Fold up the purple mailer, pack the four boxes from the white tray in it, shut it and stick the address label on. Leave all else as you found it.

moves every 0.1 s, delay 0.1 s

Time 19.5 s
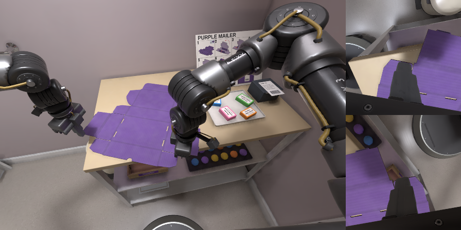C549 R506629317500600500479500402000e557534338 L404629339500600500521500598000e364536301 E496549

R498534501 L501533500
R499528500 L501525499
R499519500 L502515499
R499512500e495506500 L503509499
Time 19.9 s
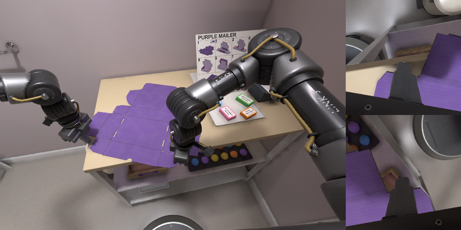C549 R506640318500600500479500402000e555542338 L404640339500600500521500598000e365542302 E496549

R496505501e493501499 L504504499
R494501501 L506502498
R492500501 L508502498500500500500
R493499502 L509502498
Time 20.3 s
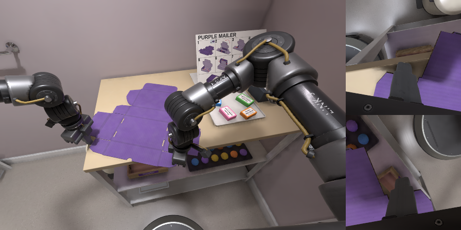C549 R504642318501600500479500402000e553544339 L406641339499600500521500598000e366543304 E496549

L507502499
R494500501 L507502499
L507502499
hold
